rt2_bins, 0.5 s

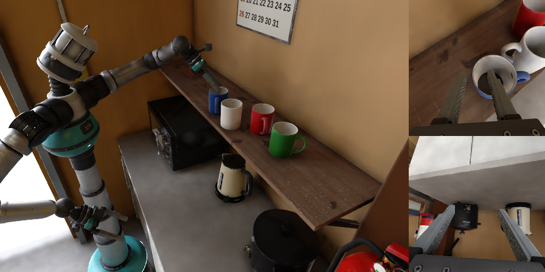R 306 -203 182, 74 29 -61, -36 93 0, 80. L 553 296 606, 66 12 -74, 17 -99 -1, 38. Camera 790 -709 1055, -23 79 -57, 96 29 0

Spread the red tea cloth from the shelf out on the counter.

0 128 128 128 128 128 128 0 85 138 157 128 128 128 109
